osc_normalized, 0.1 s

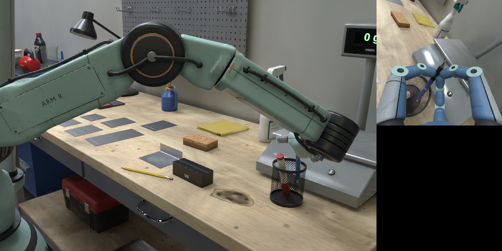R 639 261 149, 5 93 -36, 100 -5 1, 5, tips 0 -16 132, 8 5 130, -5 5 131. Camera 390 -602 456, -3 95 -30, 100 4 0

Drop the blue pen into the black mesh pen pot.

[0.001, -0.005, -0.010, 0.000, 0.000, 0.000, 1.00, 0.000, 0.000, 0.000, 0.000, 0.000, 0.000, 0.000, 0.000, 0.000]
